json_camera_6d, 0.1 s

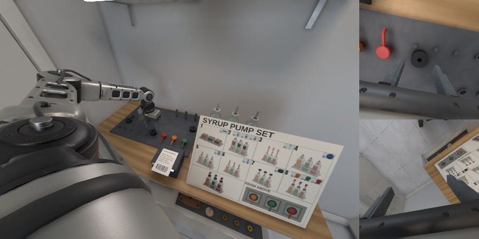R 434 117 34, 0 77 64, -71 -45 54, 110. L -160 43 700, 0 77 64, -92 -26 31, 58. Base. Head 44 40. Camera 544, 0 -77 -64
{"right": {"position": [0.434, 0.117, 0.034], "rotation": [-0.701, 0.455, -0.549, -0.713, -0.447, 0.540], "gripper": 0.110}, "left": {"position": [-0.160, 0.043, 0.700], "rotation": [-0.401, 0.587, -0.703, -0.916, -0.256, 0.309], "gripper": 0.058}, "base": [0.000, 0.000, 0.000], "head": [0.776, 0.690]}

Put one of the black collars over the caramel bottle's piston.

{"right": {"position": [0.434, 0.117, 0.034], "rotation": [-0.701, 0.455, -0.549, -0.713, -0.446, 0.541], "gripper": 0.110}, "left": {"position": [-0.163, 0.043, 0.702], "rotation": [-0.401, 0.584, -0.706, -0.916, -0.253, 0.311], "gripper": 0.058}, "base": [0.000, 0.000, 0.000], "head": [0.773, 0.690]}
